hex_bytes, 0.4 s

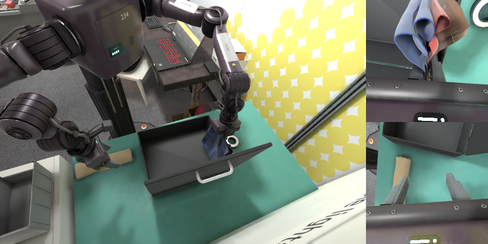R -207 567 252, 28 94 20, 59 0 -81, 68. L 205 681 381, -2 96 -26, 94 11 32, 11. Base. Camera 848, 5 82 58, 100 -6 0

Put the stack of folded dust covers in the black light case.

80080080080080080061283D7BC8E57A17F2811FF5800800800
